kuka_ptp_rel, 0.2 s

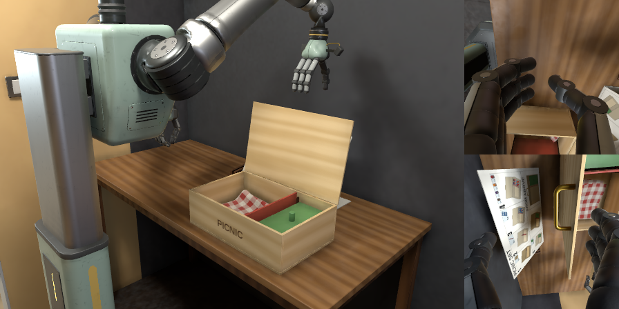R joints 129 6 -142 59 -76 58 -50, 649 -183 1246, -5 0 -100, -100 -1 5, 120, tips 0 -70 145, 23 68 147, 0 68 147, -23 68 146. L joints 118 58 -130 133 -69 0 -19, 386 286 1011, 0 0 -100, 100 2 0, 16, tips 0 18 145, 23 -16 147, 0 -16 146, -23 -16 146. Torso joints 833. Base. Camera -408 -920 1437, 65 69 -32, 73 -68 0

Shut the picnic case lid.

R: PTP_REL {A1 0.40, A2 0.58, A3 0.65, A4 0.92, A5 -0.13, A6 -0.64, A7 0.36}
R: GRIP(119.9)
L: PTP_REL {A1 0.19, A2 0.20, A3 0.01, A4 0.53, A5 -0.13, A6 -0.16, A7 0.33}
L: GRIP(16.6)
SET_base({forward 23.0, left 2.5, turn_left 0.07})
